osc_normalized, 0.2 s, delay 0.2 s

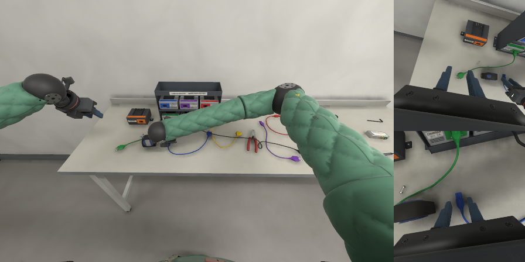R 663 162 31, 54 3 -84, 6 -100 0, 36. L 640 450 224, 52 0 -85, 0 -100 0, 36. Base. Head 0 43. Camera 144 6 602, 73 0 -69, 0 -100 0

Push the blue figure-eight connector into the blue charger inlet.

[0.000, 0.003, -0.003, 0.000, 0.000, 0.000, 0.35, 0.000, 0.000, 0.000, 0.000, 0.000, 0.000, 0.34, 0.000, 0.000, 0.000, 0.000, 0.000]
